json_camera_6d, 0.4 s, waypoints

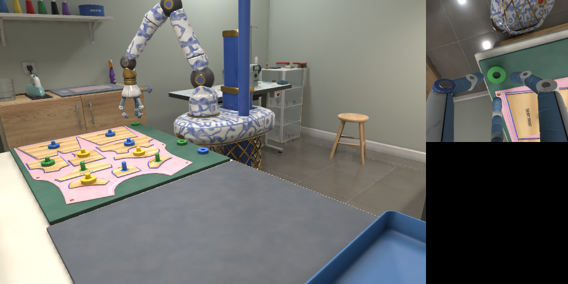R -393 -136 1451, 2 95 32, -8 32 -95, 53, tips 0 -35 146, 30 17 146, -29 17 146. Base. Camera 386, -3 -95 -32
{"arm": {"position": [-0.393, -0.136, 1.451], "rotation": [0.997, 0.003, -0.082, -0.078, 0.317, -0.945], "gripper": 0.053, "thumb": [0.000, -0.035, 0.146], "index": [0.030, 0.017, 0.146], "middle": [-0.029, 0.017, 0.146]}, "base": [0.000, 0.000, 0.000]}

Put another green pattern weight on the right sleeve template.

{"arm": {"position": [-0.390, -0.115, 1.460], "rotation": [0.997, 0.000, -0.083, -0.078, 0.322, -0.944], "gripper": 0.053, "thumb": [0.000, -0.034, 0.147], "index": [0.029, 0.017, 0.146], "middle": [-0.028, 0.017, 0.146]}, "base": [0.000, 0.000, 0.000]}
